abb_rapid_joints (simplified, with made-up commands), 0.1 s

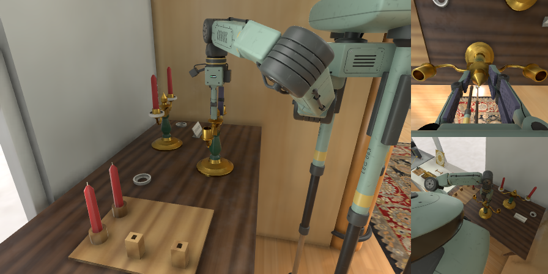R joints -62 111 61 130 -125 -97 119, 526 -57 212, 0 0 -100, -24 -97 0, 37. Torso joints 613. Base. Camera 567 716 440, -1 -92 -38, -100 1 0
MoveAbsJ [-62.5,111.4,61.4,129.7,-124.8,-96.5,119.0], v10, fine, tool0;
g_MoveTo 37.1;
Set_torso [612.7];
Set_base [0.0,0.0,0.0];

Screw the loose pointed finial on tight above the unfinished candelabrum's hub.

MoveAbsJ [-63.0,112.2,61.4,129.6,-125.4,-95.9,92.4], v40, fine, tool0;
Set_torso [611.3];
Set_base [-0.1,0.1,0.0];
